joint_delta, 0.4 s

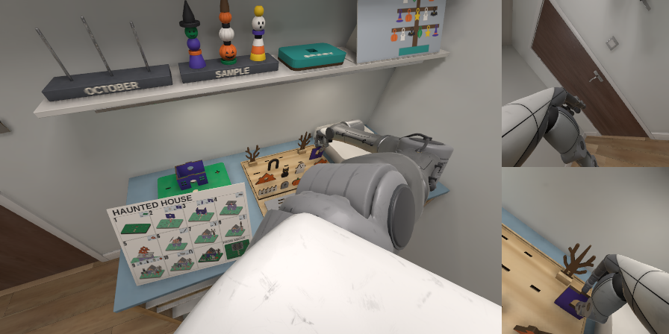R joints -38 63 20 71 79 -26 -2, 195 -905 900, 6 -5 -100, 77 -63 7, 8, tips 16 33 134, 17 68 135, 7 47 80, -11 43 71. L joints -10 52 -20 132 -7 -50 57, 520 353 1043, 46 0 -89, -89 1 -46, 104, tips 9 10 133, 25 -112 135, 6 -113 135, -11 -113 131. Torso joints 872. Base. Head -58 47. Camera 93 -70 1570, 36 -58 -73, -85 -53 0

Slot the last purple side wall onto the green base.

R502499499497503500496493t501505500i500496500m500500500r500500500 L500500500500500499500500 B500500500
